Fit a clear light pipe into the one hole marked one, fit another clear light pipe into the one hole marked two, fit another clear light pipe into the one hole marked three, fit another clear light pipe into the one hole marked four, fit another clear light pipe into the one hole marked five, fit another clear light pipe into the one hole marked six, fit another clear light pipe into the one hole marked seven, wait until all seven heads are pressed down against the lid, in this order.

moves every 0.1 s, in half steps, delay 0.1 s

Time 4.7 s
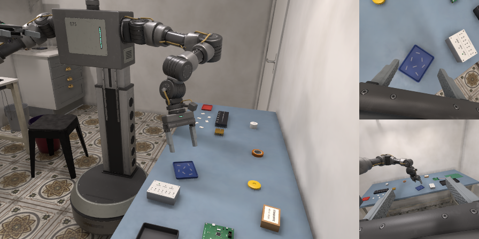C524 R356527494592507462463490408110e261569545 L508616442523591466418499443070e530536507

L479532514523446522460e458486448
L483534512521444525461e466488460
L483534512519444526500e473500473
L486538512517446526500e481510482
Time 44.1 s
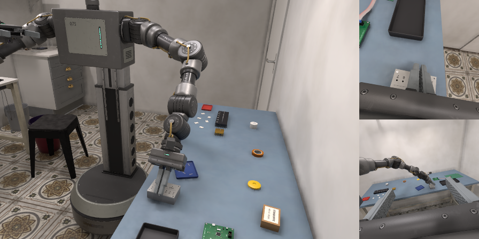C524 R356527494592507462463490408110e261569545 L490627396477571433405500532004e516542493

hold
hold
hold
L499490499500500500490
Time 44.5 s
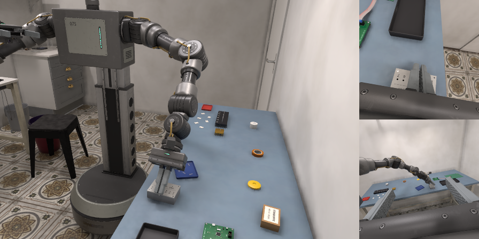C524 R356527494592507462463490408110e261569545 L490627396477570433405500532004e516542494

L498484496
L498482496
L499490501
L501494517493500502500
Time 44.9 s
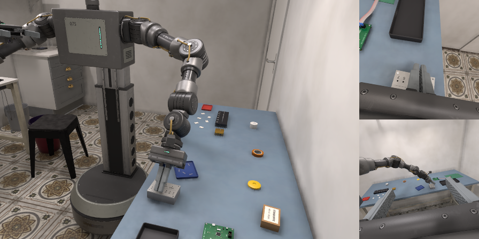C524 R356527494592507462463490408110e261569545 L490625396477570433405500532003e517540494

L500498533487500505500
L500502538485500505500
L500504533486500506500
L499504518
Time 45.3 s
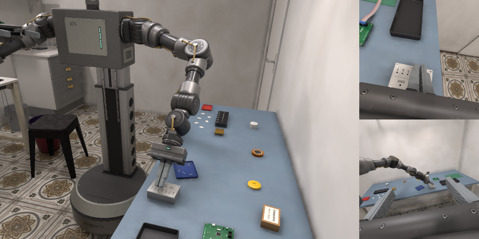C524 R357527494592507462463489408110e261569545 L490625402475564427405500532003e523541500

hold
hold
hold
hold
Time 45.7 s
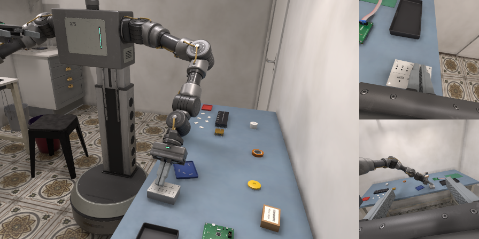C524 R356528494592507462463490408110e261569545 L490625403475563426405500532003e524542501

L501502501496500502500
L501502501489500503500
L501504501489500503500
L500502500492500503500
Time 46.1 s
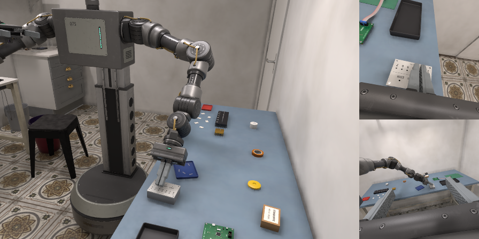C524 R356528494592507462463490408110e261569545 L490626403474558423405500532003e524544502

L500502500
L499502501
L499502501
L500504500
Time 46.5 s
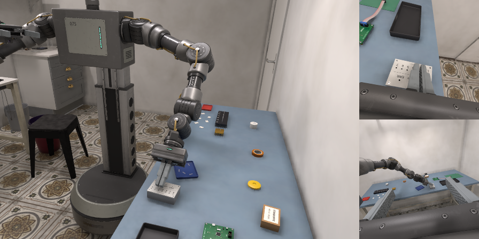C524 R356527494592507462463490408110e261569545 L490626403473557422405500532003e524545502

L500504500
L500506500
hold
L500504500
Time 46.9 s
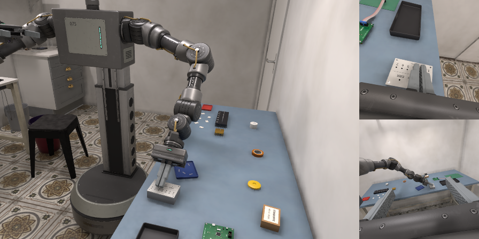C524 R356527494592507462463490408110e261569545 L490627403473557422405500532003e524545502

hold
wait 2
L500504500501500499515
L500504500501500499510
hold
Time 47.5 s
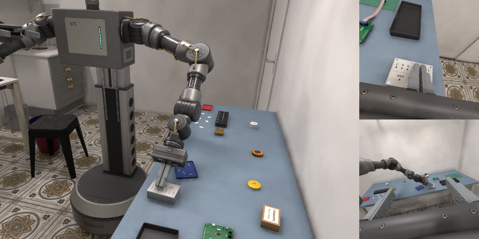C524 R356527494592507462463489408110e261569545 L490627403473557422405500532005e524545502

hold
L499494499507500498500
L498484496522500493500
L504480493532500489500
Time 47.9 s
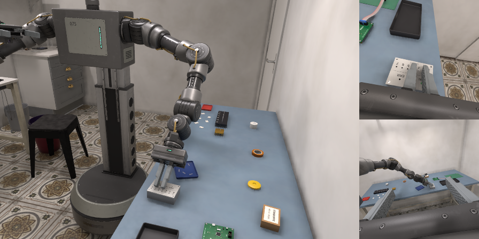C524 R357527494592507462463490408110e261569545 L490627403474560424405500532013e524543501

L510486493538500486500
L513500495540500486500
L508508497540500486500e444466446
L504512498532498489500e447480451
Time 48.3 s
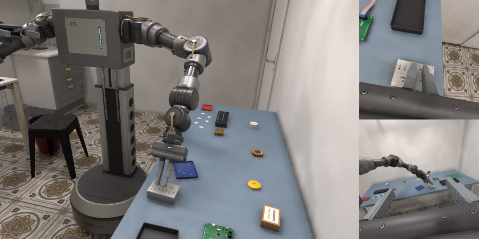C524 R356527494592507462463489408110e261569545 L492625402480579442405500533013e517536493

L501510499
L500514500
L501518499
L501518499
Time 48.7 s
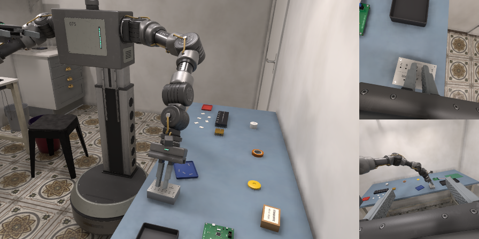C524 R356527494592507462463489408110e261569545 L492627402483585451405500532013e513535489

hold
hold
hold
hold
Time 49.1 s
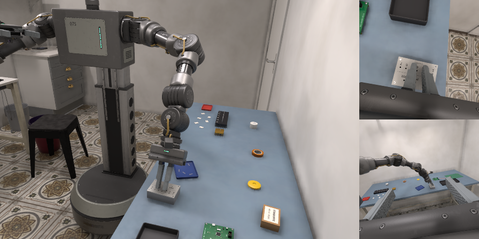C524 R356527494592507462463489408110e261569545 L492628402483585451405500532013e512536489

L507490507500506500496
L518474519497512500500
L544468546490528505500
L570478578486546509500
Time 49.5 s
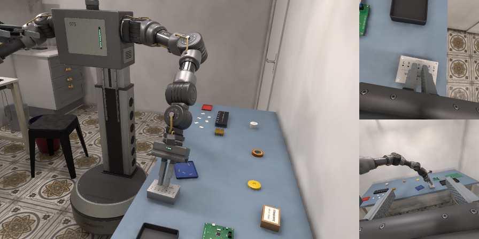C524 R356528493592507462463490408110e260569545 L495624405478584450408500540008e519533494

L586492596483560512500
L589504601482568513500
L586518596482568516500
L581530592485562516500
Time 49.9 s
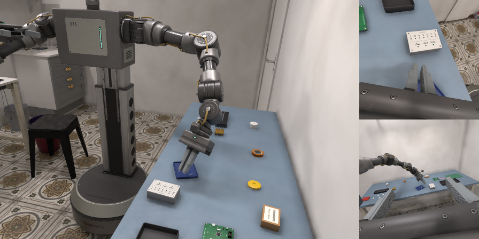C524 R357527494592507462463489408110e260569545 L513625424451576456433500575008e532535509

L568532577492544512500
L552530559496526507500
L527518533497512503500
hold
